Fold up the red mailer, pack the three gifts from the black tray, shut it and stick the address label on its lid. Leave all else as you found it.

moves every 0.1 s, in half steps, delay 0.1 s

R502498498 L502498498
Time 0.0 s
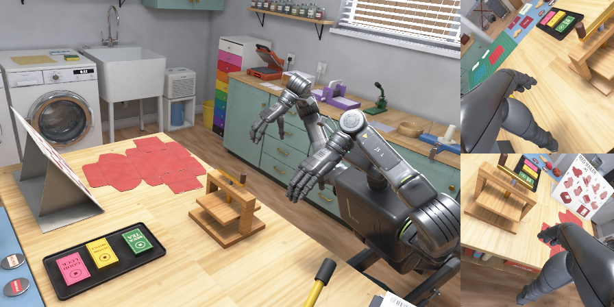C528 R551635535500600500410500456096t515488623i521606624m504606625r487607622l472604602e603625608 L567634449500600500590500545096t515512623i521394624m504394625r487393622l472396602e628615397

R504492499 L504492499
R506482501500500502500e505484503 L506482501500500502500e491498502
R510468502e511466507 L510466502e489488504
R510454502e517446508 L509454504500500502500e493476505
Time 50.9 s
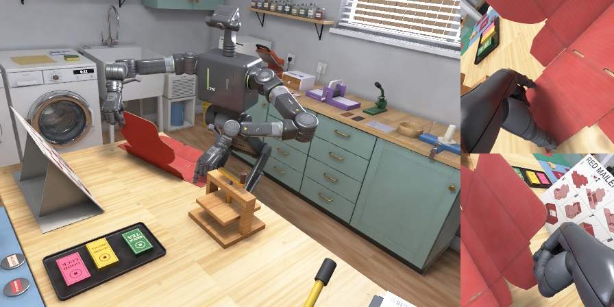C528 R406649573521598498493499400000t521544580i518545623m506544575r490540566l478539560e386617674 L494688547499600499574501568067t513509624i516398625m506457574r490460566l478461559e592634567

R559502583500466490500i500499500 Lt502490502i499509502m500500497r500500497l501500497
R560514581499468496500 Lt502492502i499507502
R560528581497470497500i499500500e492514566 Lt503493502i500505501m500500497r500500497
R558540579493470496500 Lt503493502i500503501m500500497r500499498l500499498
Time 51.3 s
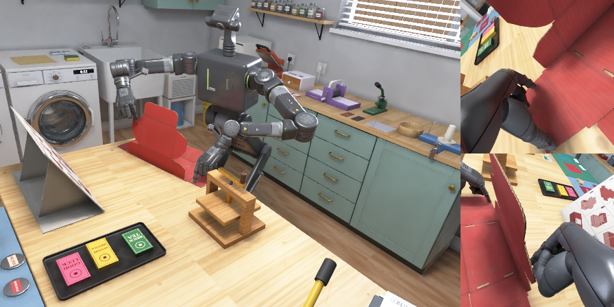C528 R417648590527596503517498401000t521544580i518545624m506544575r490540566l478539560e384620686 L494688547499600499574502568067t512510623i515399625m506457572r490460564l479461557e592634567

R552548571491472496500 Lt503494502l500499499
R544552559493476496500i499501500 Li500502501m500500499l500499500
R534546542493482496500 Lm500500501r500500501
R524538530495486497500 Lt503490502i500506501r500499500
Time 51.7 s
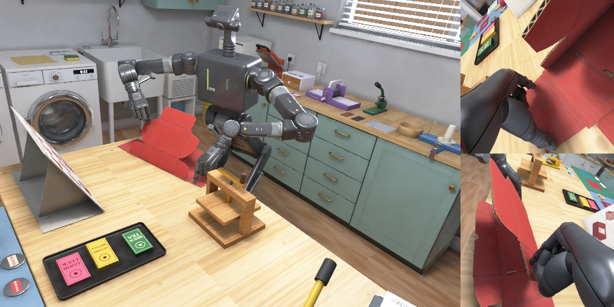C528 R428657604528596502535492407000t521544580i517546624m506544575r490540566l478539560e383624698 L494688547499600499574501568067t512510623i515400626m506457569r490459562l479460556e592634567

R511522515 Lt503488503i500508502m500499498r500499498l500499498
Lt503487503m500500497
Ri499502501 Lt503488503m500500497r500500497l500499498
R501500496 Lt503489503i501505501m500500497r500499497l500499498
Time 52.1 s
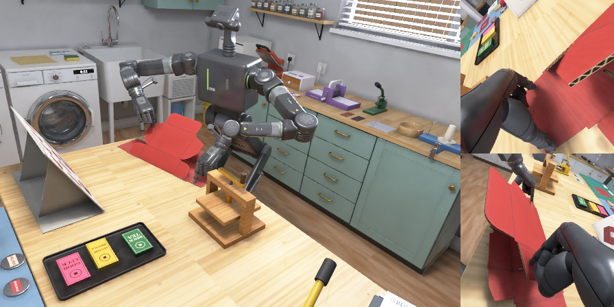C528 R431662609529596502540489409000t521544580i518546624m506544575r490540566l478539560e384626703 L494688546499600499574502568067t512511623i515402626m506456568r490459561l478459554e592634567

hold
R493488486502498500500i499503501 Lt503490503
R481468467504498501500i499503501 Lt503489503i500505501
R464450443506496501500i499503501 Lt503487503i500507501m500499499l501500499
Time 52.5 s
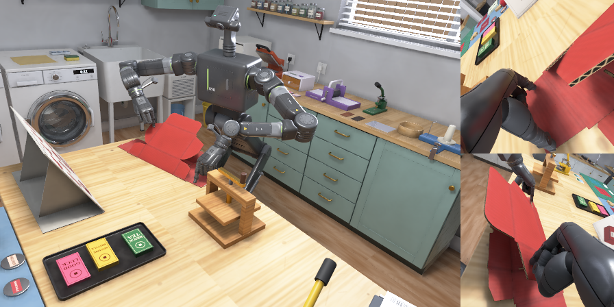C528 R430661608529596502541490409000t521544580i517547624m506544575r490540566l478539560e384626702 L494688546499600498573502568066t512511623i515402626m506456565r490458558l478458553e592634567

R448440421505494503500e501478414 Lt503482504i501512502
R435444406503492503500e506474401 Lt503479504i501515502r500499499
R426456398 Lt503478504i501515502m500500499
R417478402500496500500 Lt503477504i501515502r499499499
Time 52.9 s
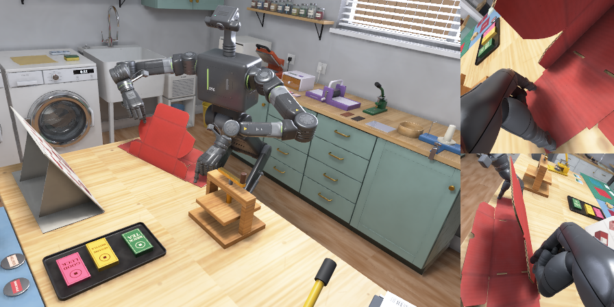C528 R421651595528596506544493411000t521544580i517550625m506544575r490540566l478539560e384623687 L494688546499600498573502568066t512510623i515404627m506455564r490457557l479458552e592634567

R407496412i500499500 Lt503475504i501516502m500500499l500500499
R402512452494494501500i500498499
R403524511484486500500 Lt502478503i500512501r500500499
R431532571472478504500e481528576 Lt502480503i500509501
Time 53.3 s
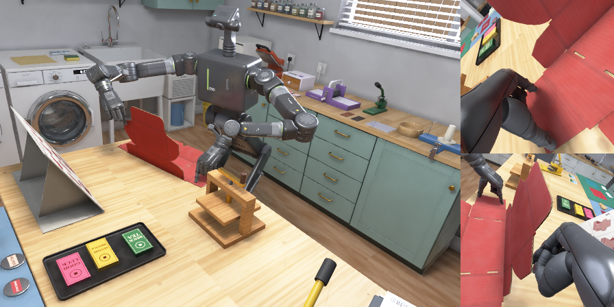C528 R404649578528596506547492412000t521544580i517549625m506544575r490540566l478539560e389621669 L494687546498600498573503568063t513510624i515408627m506455563r490457557l478458551e592634568

R474536609463474510500e473538631 Lt502482504i500507501
R523536618462474514500e480536655 Lt502484504i500505501
R556538615464478513500e494530656 Lt503486503i501503500
R580538602474484508500e505516643
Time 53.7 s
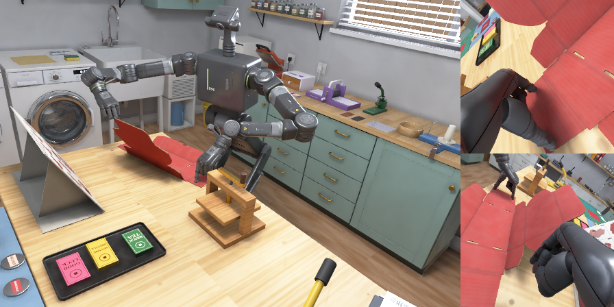C528 R396655595524597489561476424000t521544580i517548624m506544575r490540566l478539560e384628690 L494687546498600498573503568062t512509624i515408627m506455563r490457556l478458551e592634568

R598536585483490502500e510504619 Lt503486503i501506501
R611532562493496496500e512498585
R622530539e509498551 Lt502486503i500505501
R631526521499500496500 Lt502487503i500504501
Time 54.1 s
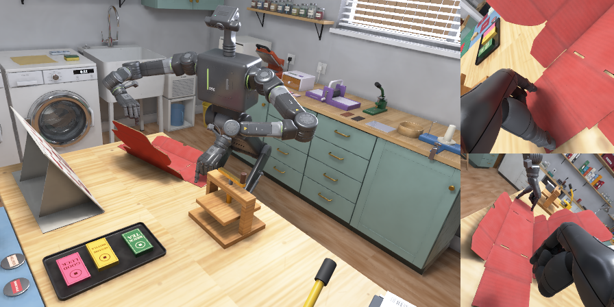C528 R413662613522595477567469433000t521544580i517548624m506544575r490540566l478539560e386629713 L494687546499600499573502568063t512508624i515407627m506455563r490457556l478458551e592634567

R634524507
R632522497 Lt503488503i501504501
R632522486 Li501506501
R630524476 Lt503487502i501507501
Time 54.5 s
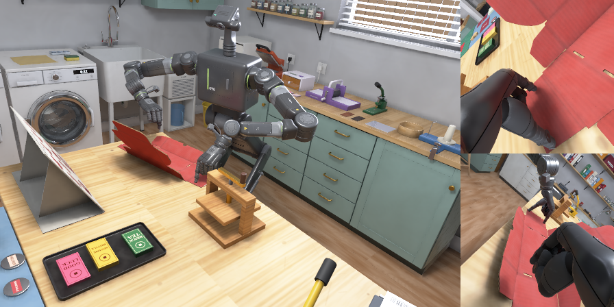C528 R439667616523595477567467433000t521544580i517548624m506544575r490540566l478539560e386631714 L494687547499600499573502568062t512507624i515405627m506455563r490457556l478458551e592634568

R627526465
R617528454
R604530447 Lt502490502i500504501
R585528447 Lt502492502i500502500l500500501
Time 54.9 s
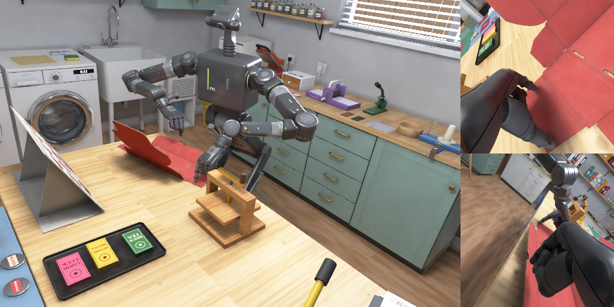C528 R464672611523594477567467433000t521544580i517548624m506544575r490540566l478539560e389642698 L494687547499600499573502568063t512508624i515405627m506455563r490457556l478458551e592634568

R567524456 Lt502494502i501500500m500500501r500501501
R542516468 Lt502495502i500499500m500501503r500501502l501501502
R520508486 Lm500501504r500501503l501501503
Lt502490502i500502500
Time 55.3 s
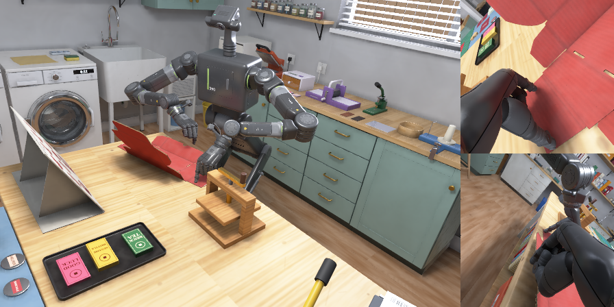C528 R478677603523594477567467433000t521544580i517548624m506544575r490540566l478539560e396652683 L494687546499600499573502568063t513508624i515406627m506455564r490458557l478459552e592634567

Lt502487503i500507501m500500499r500500499l500499500
R498500498 Lr500499498l500499498
Li501505501m500500497
Li501505501m500499498r500499498
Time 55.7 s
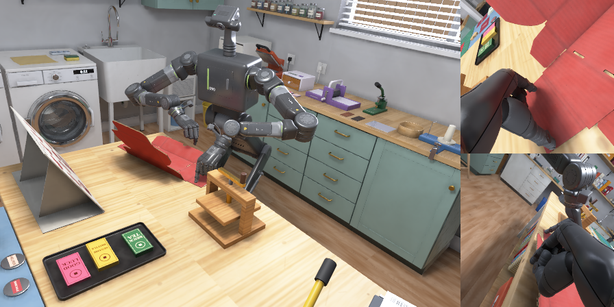C528 R479677603523594477567467433000t521544580i517548624m506544575r490540566l478539560e396652683 L494687546499600499574502568062t512508624i514407627m506456565r490458558l478459553e592634567

R499500496
R497502493
hold
hold
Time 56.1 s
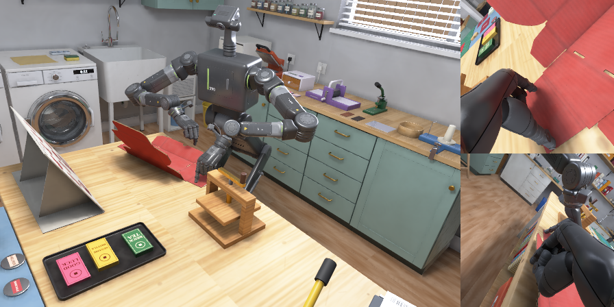C528 R478678602523594477567467433000t521544580i517548624m506544575r490540566l478539560e396652683 L494687546499600498573502568062t513508624i515407627m506455563r490457556l478458552e592634568

hold
R508524493500502500500
R515546489500506500500e517526496
R513544487
R499516485
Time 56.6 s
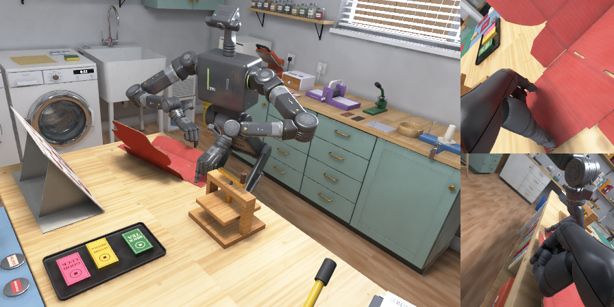C528 R480682601523594476566467432000t521544580i517548624m506544575r490540566l478539560e398655683 L494687546499600498573502568062t513508624i515407627m506455563r490457556l478458552e592634567

R489488483
R486474480
R481468475
R476466468i499503501
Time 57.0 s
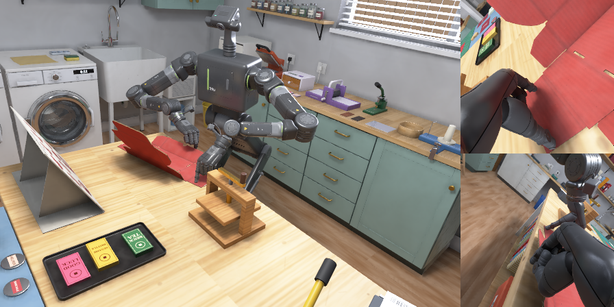C528 R479682599523594476565467432000t521544580i517548624m506544575r490540566l478539560e398654681 L494687546499600498573502568062t513508624i515407627m506455563r490457556l478458552e592634567

R470468459
R465474453
R461484446i500503501
R457494443
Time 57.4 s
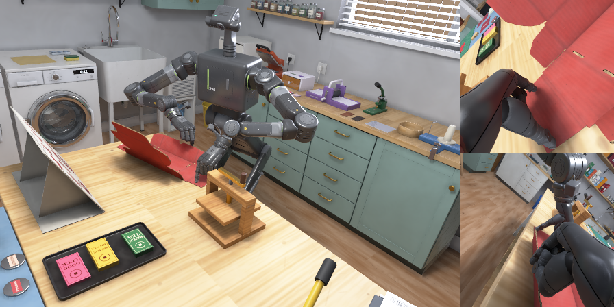C528 R474676592523594476565467432000t521544580i517547624m506544575r490540566l478539560e396650677 L494687546499600498573502568062t513508624i514406627m506455563r490457556l478458552e592634567

R459504446
R463510453i499503501
R467518456i499503501
R468524460
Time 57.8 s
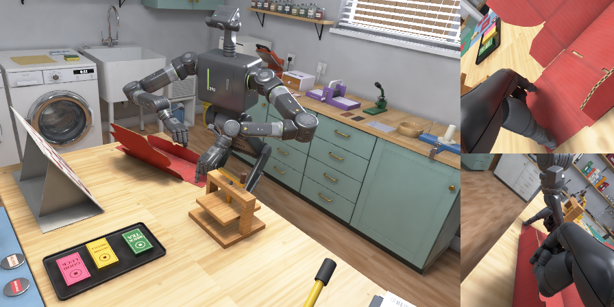C528 R468675583523594476565467432000t521544580i518548624m506544575r490540566l478539560e396647673 L494687546499600499573502568062t514508624i514406627m506455563r490457556l478458552e592634567

R476522470
R487514485
R503496505
R516484522i499502500
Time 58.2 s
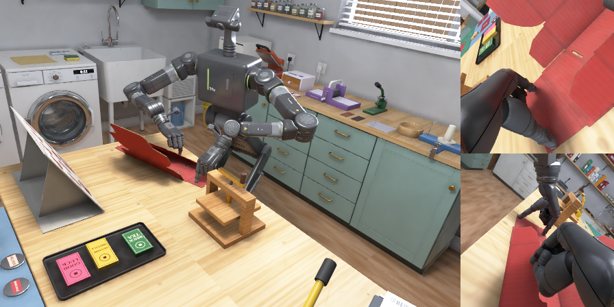C528 R464678578523594476565467432000t521544580i517549625m506544575r490540566l478539560e397648671 L494687546499600499573502568062t514508624i514406627m506455563r490457556l478458552e592634567

R529480537i499501500
R534486542
R533498544i501495498
R531506544i501494498
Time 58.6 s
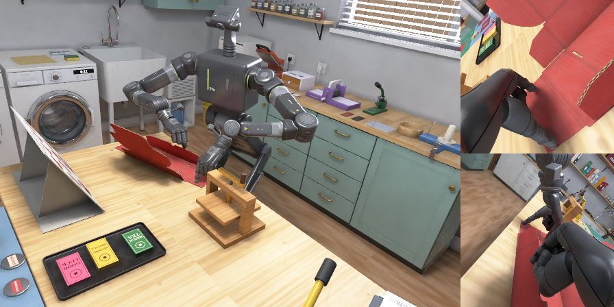C528 R468675584522594476565467432000t521544580i517549624m506544575r490540566l478539560e396647673 L494687546499600499573502568062t514508624i514406627m506455563r490457556l478458552e592634567

R522514548i501494498
R506516555502502500500i500500501
R472514563502506500500i499503502
R439510571500510500500i499504502e468472599
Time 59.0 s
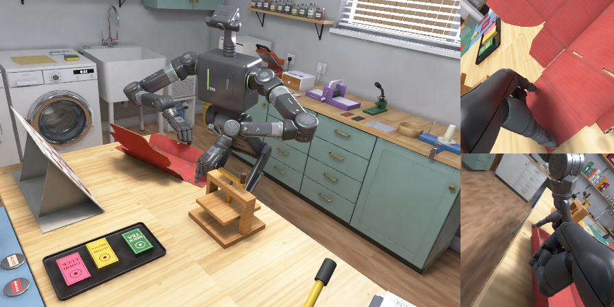C528 R472677594522595476565467431000t521544580i518544623m506544575r490540566l478539560e395650680 L494687546499600499573502568062t514508624i514406627m506455563r490457556l478458552e592634567

R418508576500512500500
R411508579500510498500
R412506575500510498500
R412506573502510500500
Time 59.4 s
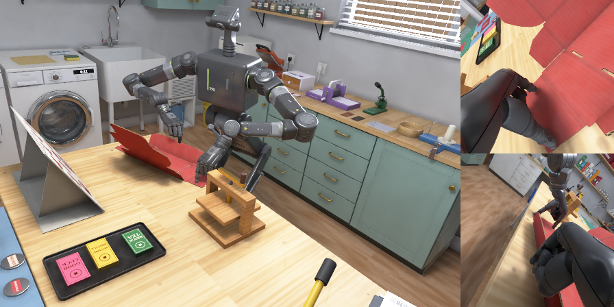C528 R458679609521594474560467427000t521544580i517548624m506544575r490540566l478539560e389643701 L494687546499600499573502568062t514508624i514406627m506455563r490457556l478458552e592634567

R419506568502510500500
R429504560502510500500
R440504548500508500500
R455504535500506500500
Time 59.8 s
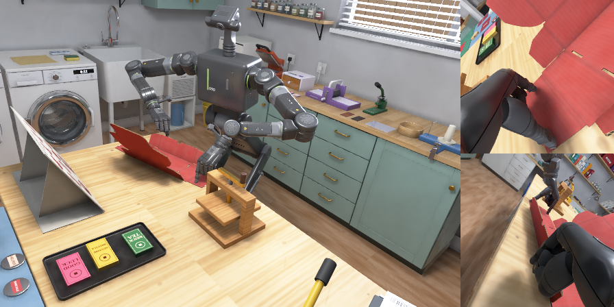C528 R442680622519594473554467423000t521544580i517548625m506544575r490540566l478539560e388630722 L494687546499600499573502568062t514507624i514406627m506455563r490457556l478458552e592634567

R474504517
R489502504
R498500498
R501500496502500500500
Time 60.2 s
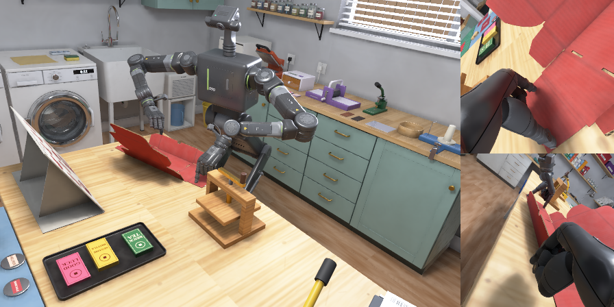C528 R436680627518594472552467421000t521544580i517548625m506544575r490540566l478539560e389625729 L494687546499600499573502568062t514507624i514406627m506455563r490457556l478458552e592634567

R501500496
hold
hold
R475502464500496500500
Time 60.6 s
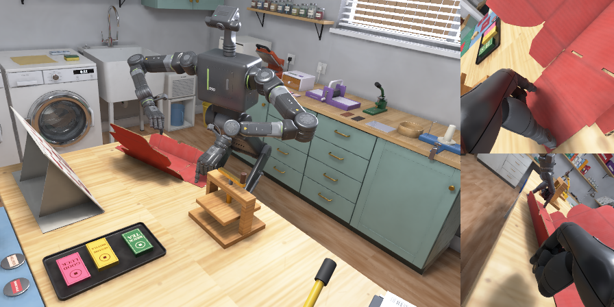C528 R436680627518594472552467421000t521544580i517548625m506544575r490540566l478539560e389625729 L494687546499600499573502568062t514507624i514406627m506455563r490457556l478458552e592634567

R452500432500494500500
R449498425500494500500
R462496442
R472496453
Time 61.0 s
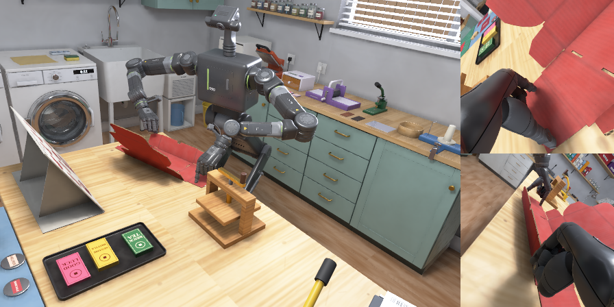C528 R430680618519594473555467423000t521544580i517548624m506544575r490540566l478539560e388630722 L494687546499600499573502568062t514507624i514406627m506455563r490457556l478458552e592634567

R476494452
R485496448i500499500e494512454
R494496445
R509496449i500502501
